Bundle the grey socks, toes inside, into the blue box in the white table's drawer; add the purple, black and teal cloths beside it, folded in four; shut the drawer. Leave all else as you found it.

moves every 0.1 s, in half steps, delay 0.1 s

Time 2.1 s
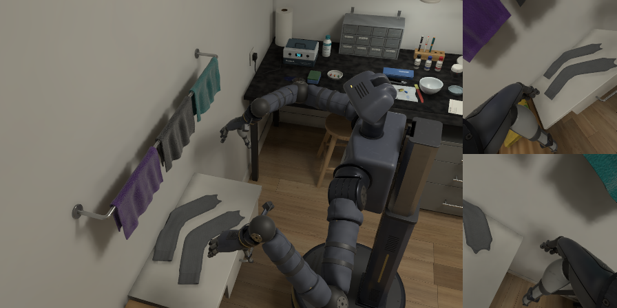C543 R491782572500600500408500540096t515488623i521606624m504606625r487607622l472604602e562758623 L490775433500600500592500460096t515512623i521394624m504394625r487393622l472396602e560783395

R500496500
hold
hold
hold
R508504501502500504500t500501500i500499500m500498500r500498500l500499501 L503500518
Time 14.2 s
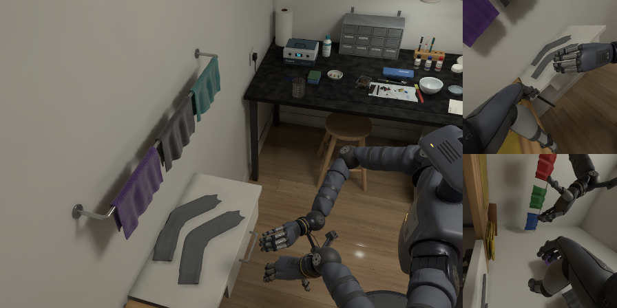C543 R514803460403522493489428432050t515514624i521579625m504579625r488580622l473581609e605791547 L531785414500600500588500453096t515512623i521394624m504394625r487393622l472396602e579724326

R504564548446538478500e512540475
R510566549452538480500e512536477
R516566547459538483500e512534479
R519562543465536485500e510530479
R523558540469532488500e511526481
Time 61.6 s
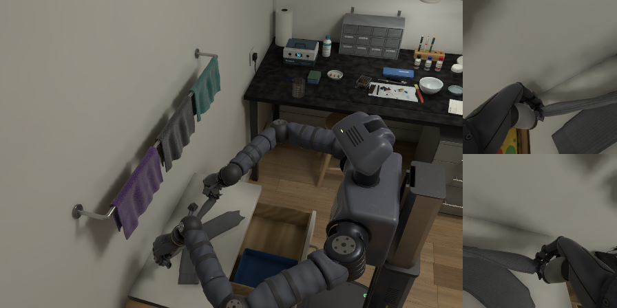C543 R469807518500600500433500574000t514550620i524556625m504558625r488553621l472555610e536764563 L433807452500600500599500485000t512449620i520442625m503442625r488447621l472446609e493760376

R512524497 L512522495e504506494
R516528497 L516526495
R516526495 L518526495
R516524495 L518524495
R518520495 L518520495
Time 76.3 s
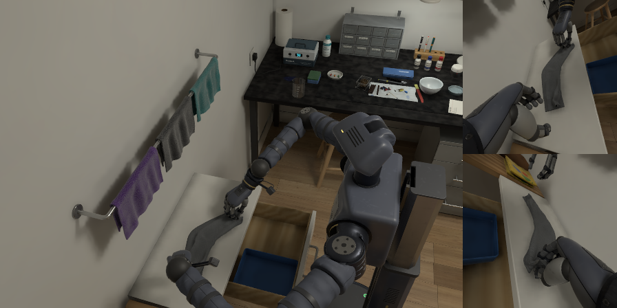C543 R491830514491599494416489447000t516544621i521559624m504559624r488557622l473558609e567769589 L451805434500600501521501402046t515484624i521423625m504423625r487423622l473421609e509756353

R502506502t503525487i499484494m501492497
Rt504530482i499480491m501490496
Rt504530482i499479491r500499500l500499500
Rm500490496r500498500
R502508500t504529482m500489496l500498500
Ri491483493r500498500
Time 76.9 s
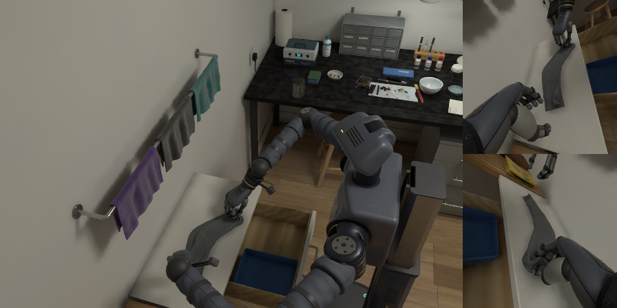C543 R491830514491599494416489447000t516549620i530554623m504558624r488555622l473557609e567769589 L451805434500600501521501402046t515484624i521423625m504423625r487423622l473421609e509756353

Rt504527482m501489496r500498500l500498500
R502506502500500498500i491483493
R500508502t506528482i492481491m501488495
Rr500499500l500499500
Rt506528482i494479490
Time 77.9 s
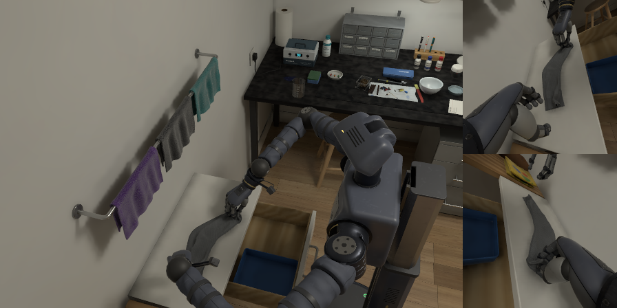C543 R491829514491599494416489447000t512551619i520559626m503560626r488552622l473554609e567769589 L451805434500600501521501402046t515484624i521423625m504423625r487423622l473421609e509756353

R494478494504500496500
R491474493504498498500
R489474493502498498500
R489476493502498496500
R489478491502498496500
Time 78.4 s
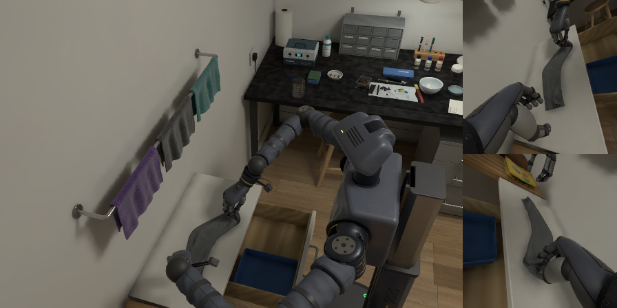C543 R488823512495600496416494446000t512551619i520559626m503560626r488552622l473553609e563765588 L451805434500600501521501402046t515484624i521423625m504423625r487423622l473421609e509756353

R487480489504498496500
R485480489504498496500
R483480487
R483484487502498496500
R483486487504496496500
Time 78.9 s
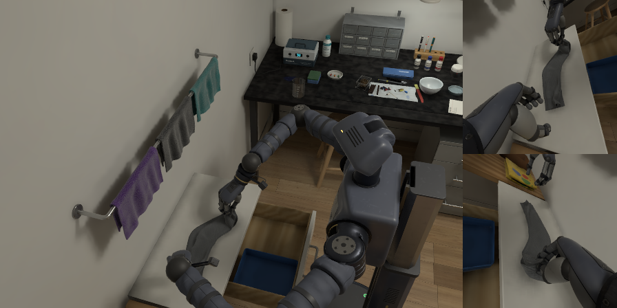C543 R485818509498600498417498445000t512551619i520559626m503560626r488552622l473553609e557762585 L451805434500600501521501402046t515484624i521423625m504423625r487423622l473421609e509756353

R485488489
R487490491
R492494495500500498500
hold
hold
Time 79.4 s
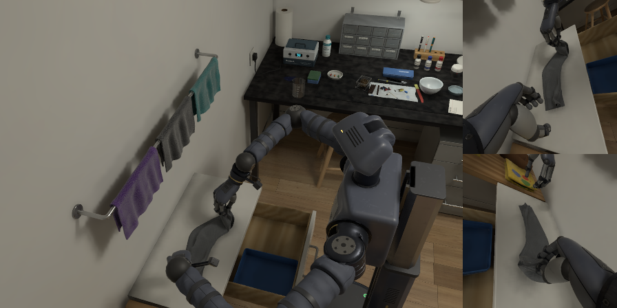C543 R482816507501600500418501443000t512551619i520559626m503560626r488552622l473553609e553761582 L451805434500600501521501402046t515484624i521423625m504423625r487423622l473421609e509756353

R500498500
R496496496502498500500
R489494491504498498500
R483492487504498496500
R479490484504498496500e472486478
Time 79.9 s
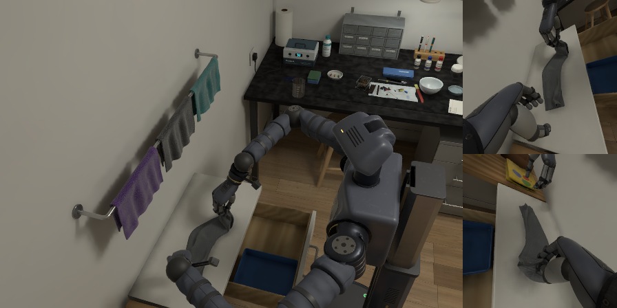C543 R480815506502600502418503442000t512551619i520559626m503560626r488552622l473553609e550760580 L451805434500600501521501402046t515484624i521423625m504423625r487423622l473421609e509756353

R478490482504496496500e472484478
R478494482504496496500
R479498484506496496500
R477498484506498496500
R476502482504498496500
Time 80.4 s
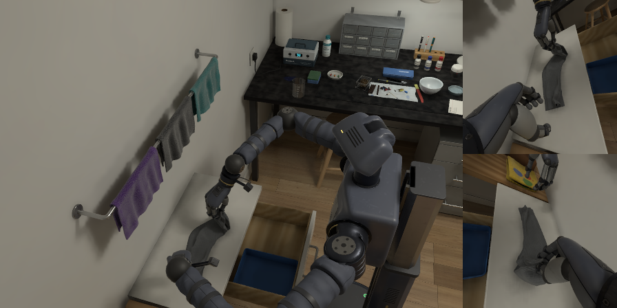C543 R474813501506600506420508440000t512551619i520559626m503560626r488552622l473553609e542757573 L451805434500600501521501402046t515484624i521423625m504423625r487423622l473421609e509756353

R476504482504498496500
R478508482504498494500
R478512482504498494500
R479516484506500496500
R481516485506500496500
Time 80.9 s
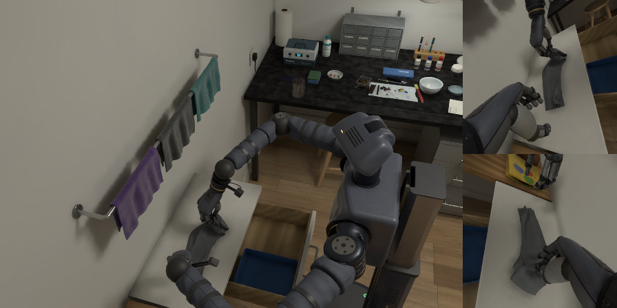C543 R468815497511599509422515439000t512551619i520559626m503560626r488552622l473553609e536758564 L451805434500600501521501402046t515484624i521423625m504423625r487423622l473421609e509756353

R485516487
R487518489502498498500
R487522491502500498500
R487524493502500498500
R489524493502500498500
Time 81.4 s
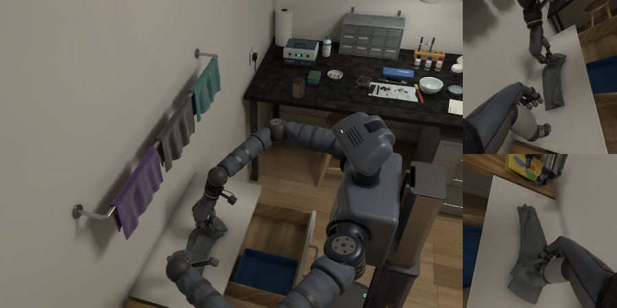C543 R464820494515598512423519440000t512551619i520559626m503560626r488552622l473553609e532760558 L451805434500600501521501402046t515484624i521423625m504423625r487423622l473421609e509756353

R494522494502500498500
R496518496
R496512498
hold
hold
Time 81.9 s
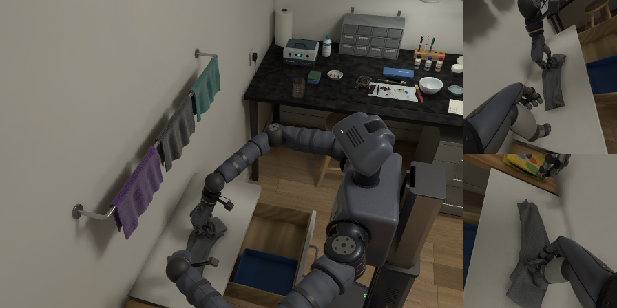C543 R463825493516598513423520440000t512551619i520559626m503560626r488552622l473553609e531763556 L451805434500600501521501402046t515484624i521423625m504423625r487423622l473421609e509756353

hold
Rt507523486i500478490m501486494r500501500l499502500
Rt505505497i500490496m501495497r499507500l499506500
Rt504483504i502504499m501505499r500511500l499510500
Rt504475505i502509500m502508499r500515500l499512500
Rt503473505i501510500m501509500r500510500l500508500
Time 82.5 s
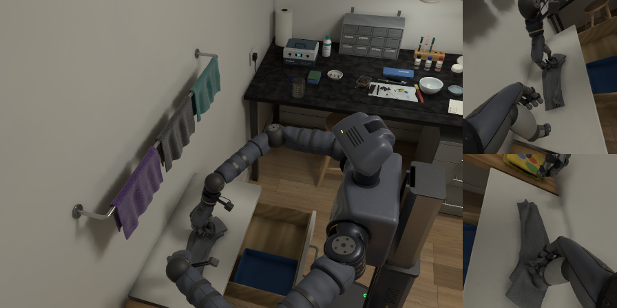C543 R463825493516598513423520440011t515537622i521563625m504564625r487563622l472564609e531763556 L451805434500600501521501402046t515484624i521423625m504423625r487423622l473421609e509756353

Rt500486502i500506500m500504500l501507500
Rt500496501
Rt500501500r500501500
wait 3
R502490500t500499500i500501500m500501500r500501500l500501500
R502478500498500502500t500497500i500503500m500503500r500503500l500504500e503486508
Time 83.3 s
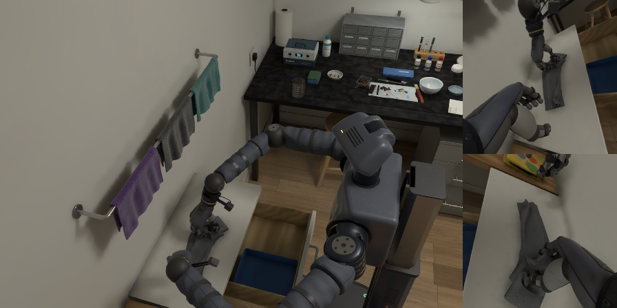C543 R463824492516598513423520440029t515525624i521569625m504569625r487569622l473571609e531762556 L451805434500600501521501402046t515484624i521423625m504423625r487423622l473421609e509756353

R502468502496500504500e505482514
R504464506494500506500t500497500i500503500m500503500r500503500l500504500e510482521
R506470506493502509500t500498500
R509482507491504511500t500497500i500503500m500503500r500503500l500502500
R517490513489504513500
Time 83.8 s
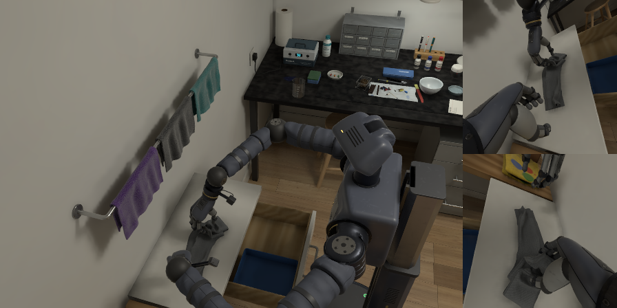C543 R464817493509599507421512440037t515521624i521573625m504573625r487574622l473576610e534759562 L451805434500600501521501402046t515484624i521423625m504423625r487423622l473421609e509756353

R524494518487504515500t500497500i500503500m500503500r500503500l500502500
R530496522487504517500
R534496525487504517500t500498500i500502500m500502500r500502500l499503500
R536496525489504515500
R534498523491504511500t500498500m500501500r500501500
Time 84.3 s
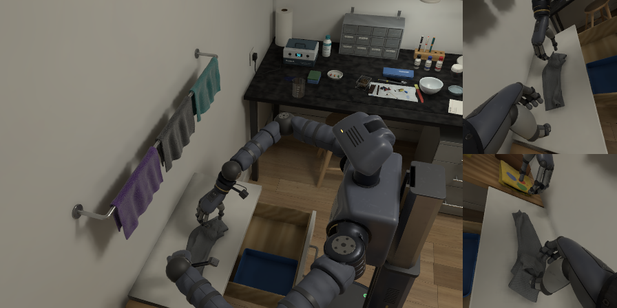C543 R471816499494600496418493443044t515518624i521577625m504577625r487577622l472579610e546762576 L451805434500600501521501402046t515484624i521423625m504423625r487423622l473421609e509756353

R528500520493504509500
R519500515494502506500
R511500507
hold
hold
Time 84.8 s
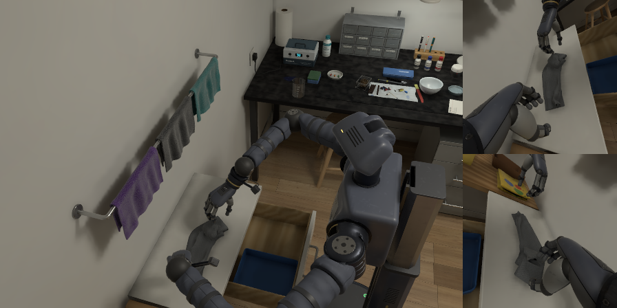C543 R476815502489599492418486444046t515516624i521577625m504577625r487577622l472580610e552764581 L451805434500600501521501402046t515484624i521423625m504423625r487423622l473421609e509756353

hold
hold
hold
R498506502t500501500l500499500
R494514504500498502500r500498500l500498500
R492522507498496504500t501506499i500498500m500498500
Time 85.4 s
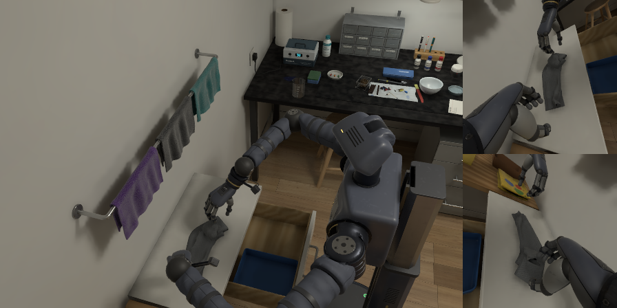C543 R475816502489599492418487444045t515517624i521577625m504577625r487577622l472579610e552765581 L451805434500600501521501402046t515484624i521423625m504423625r487423622l473421609e509756353

R492528507496494504500t500502500m500497500r500498500l500498500e504508502
R492530507496494502500t500508499i500497500r500495500l500495500
R492528505498496502500t500499500i500499500r500499500l500499500
R494528500500498502500
R496526498
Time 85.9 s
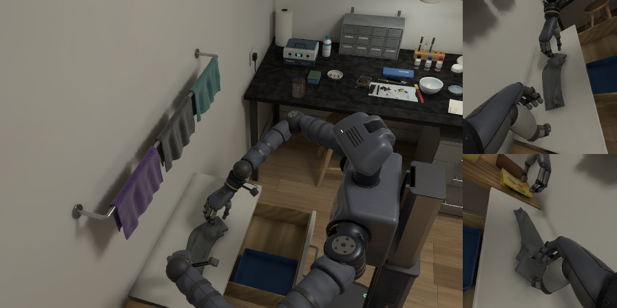C543 R473825503487599490421483441038t515521624i521574625m504574625r487574622l472576610e553768580 L451805434500600501521501402046t515484624i521423625m504423625r487423622l473421609e509756353

R498520498
R498512500
R500506500
hold
hold
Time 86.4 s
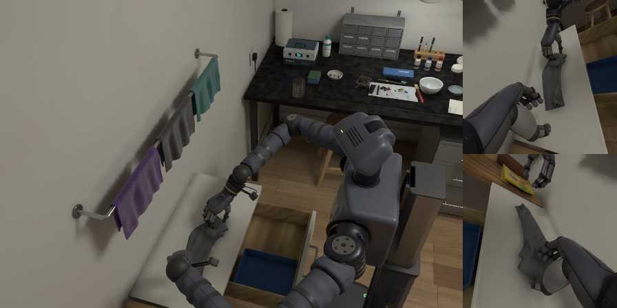C543 R472828503486599490421483441040t515519624i521574625m504574625r487575622l472576610e552770579 L451805434500600501521501402046t515484624i521423625m504423625r487423622l473421609e509756353

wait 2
R500502500
R500504500
R500504500
R500504500
hold
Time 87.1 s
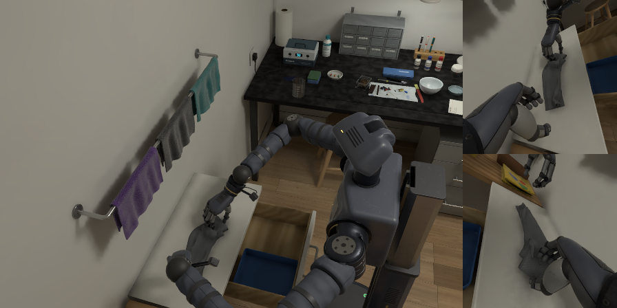C543 R472828503486599490421483441040t515519624i521574625m504574625r487575622l472576610e553770579 L451805434500600501521501402046t515484624i521423625m504423625r487423622l473421609e509756353

R500504500m501501500
hold
R498504498i501500501
hold
R500506500t500500501
Rt500501501
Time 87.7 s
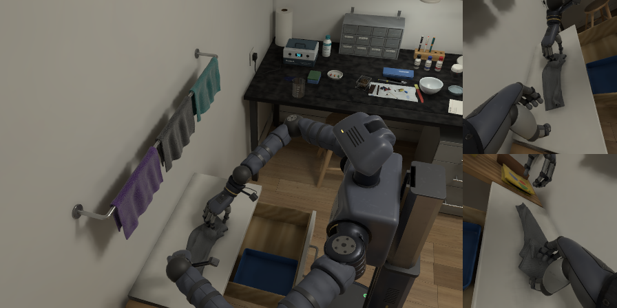C543 R472828503486599490421483441040t515519625i522574626m505574625r487575622l472576610e552770579 L451805434500600501521501402046t515484624i521423625m504423625r487423622l473421609e509756353

Rm499501501
Ri499501500
Rt500504499i499496499m500499500r500494500l500494500
Rt500511498i500492499m500497499r500493500l500493500
Rt501519496i500489498m500495499
Rt503527491i500484496m500492498r500497500
Rt502523492i499485496m500492498r500497500l500497500
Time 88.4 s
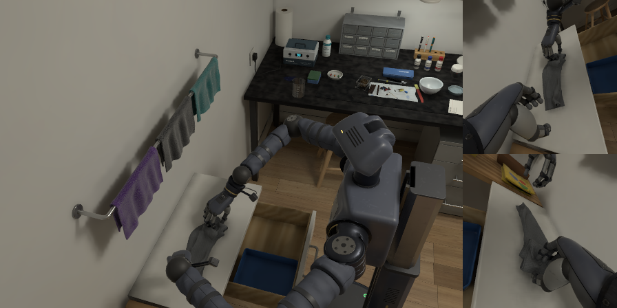C543 R472829503486598490421483441013t516539620i521564624m504569624r487567622l472570610e552771579 L451805434500600501521501402046t515484624i521423625m504423625r487423622l473421609e509756353

R500506502t501508498i500491498m500495500r500496500l500496500
Rt499497502i500496500m500498501r500495500l500495500
R500508502t499495503i500497500r500496500l500495500
Rt499494503i500499501r500496500
Rt499494503l500497500
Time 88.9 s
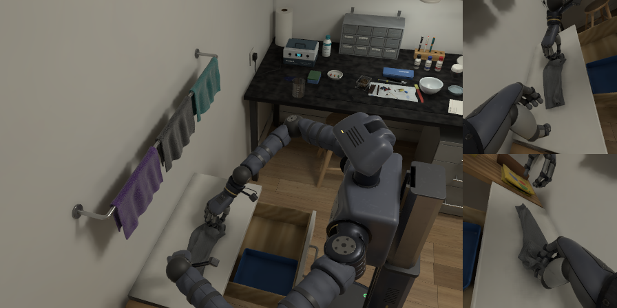C543 R472829503486598489421482441008t516539621i521560624m504565624r487561622l472563610e552771579 L451805434500600501521501402046t515484624i521423625m504423625r487423622l473421609e509756353

Rt500495502i500501501r500499500l500499500
Rt500494501i500504500m500501501r500503500l500503500
R500510502t500491501i500507500m500502501r500507500l500507500
Rt500492501i500507501m500502501r500507500l500507500
Rt500494501i500507502m500502501
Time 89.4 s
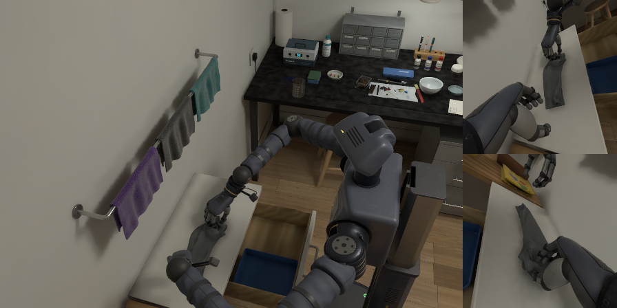C543 R472829503486598489421482441020t515530624i521565625m504566624r487567622l473569610e552771579 L451805434500600501521501402046t515484624i521423625m504423625r487423622l473421609e509756353

Rt500494501i500506501
Rt500497501i500501501m500499501r500499500l500499500
hold
Rt500499500i500501500m500501500r500495500l500495500
Rt500508498i500496499m500498500r500494500l500494500
R502508502t500501500i500498500r500498500l500498500
Rt501508498i500495499m500498500r500498500l500498500
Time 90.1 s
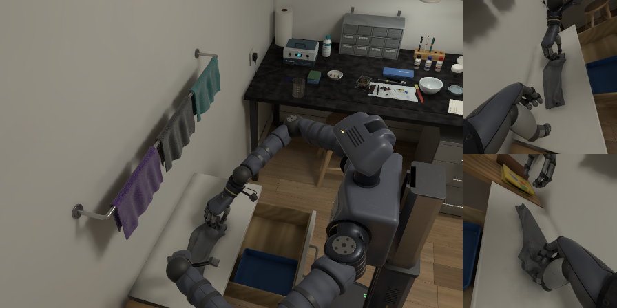C543 R472829503486598489421482441016t515533623i521564625m504565625r487562622l473564610e552771579 L451805434500600501521501402046t515484624i521423625m504423625r487423622l473421609e509756353

R500510502t502519493i500488496m500494498r500498500l500498500
Rt503527488i499484494m500492497
Rt504527486i499482493m500491497r500498500l500498500
Rt503523488
Rt504525485i500481492m501491497r500498500l500498500
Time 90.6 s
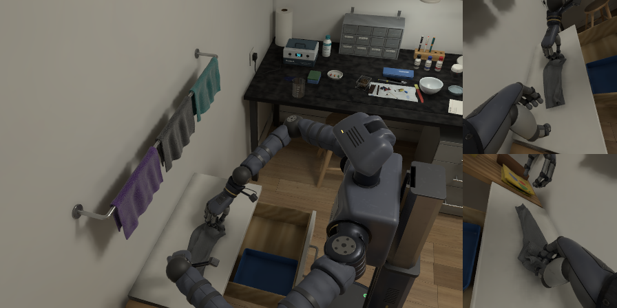C543 R472829502485598489421482441001t516545620i520560624m504562623r487560622l473561610e552771579 L451805434500600501521501402046t515484624i521423625m504423625r487423622l473421609e509756353

Rt504527485i500479492m501490497r500498500l500498500
Rm501489497
Rt504527484r500498500l500498500
Rt504528483i495479491m500487496r500497500l500498500
Rl500498500
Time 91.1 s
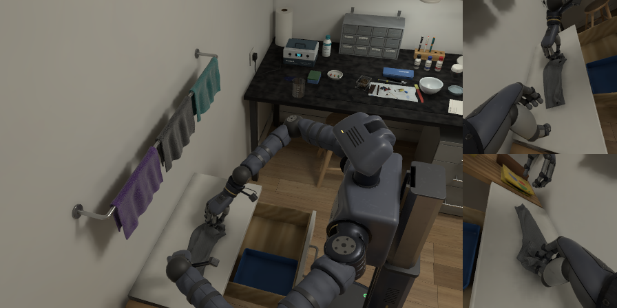C543 R472829503485598489421482441000t517545620i524559625m504562624r487556622l473558610e552771579 L451805434500600501521501402046t515484624i521423625m504423625r487423622l473421609e509756353

Rt504529483i496478491
R502510504i499477490m501488495l500499500
Rt506530482m501487495r500499500l500499500
Ri499476490l500498500
hold
Ri499476489r500499500
Rt506531481i499475489m501487495
R500508504r500499500
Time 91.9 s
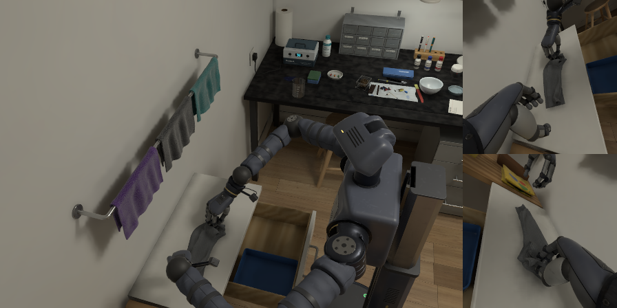C543 R472829503485598489422482441000t516545621i523559626m503560624r487554622l473555610e552771579 L451805434500600501521501402046t515484624i521423625m504423625r487423622l473421609e509756353

R500502502502498496500m502486495
R500492498504496496500t505532481r500499500l500499500
R496484494504494494500
R493476491504494494500m500486494r500499500
R491472491504494496500t504532480i496475488r500499500l500499500
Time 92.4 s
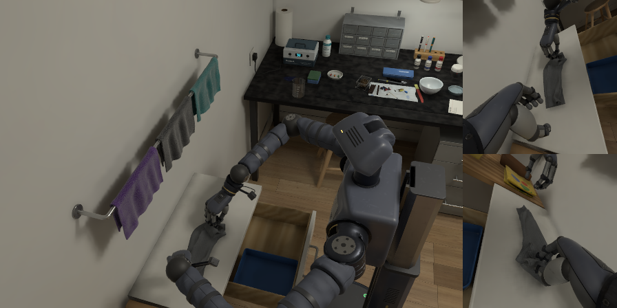C543 R471825502490599491423486437000t517545621i523559626m505558625r487553622l473554610e550767578 L451805434500600501521501402046t515484624i521423625m504423625r487423622l473421609e509756353

R491472491504494496500r500498500
R489474489504492496500
R489478487504490496500t505532480i497474488
R489480487506490496500
R487480485506488494500
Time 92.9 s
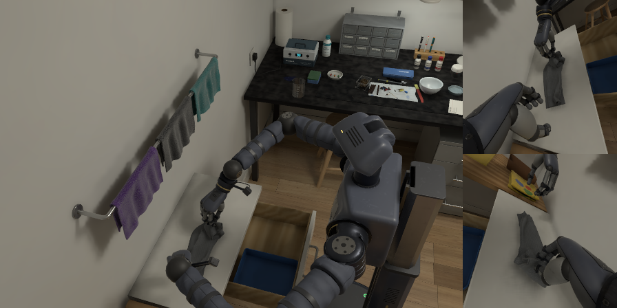C543 R469819499494600494428492431000t516546621i521559626m504557625r487551622l473554610e545763574 L451805434500600501521501402046t515484624i521423625m504423625r487423622l473421609e509756353

R485480483506486496500m501488495l499499500
R486482481504486496500e476484476
R486484481504486496500t505532480
R484484481504488496500
R484488481504490496500i498473488
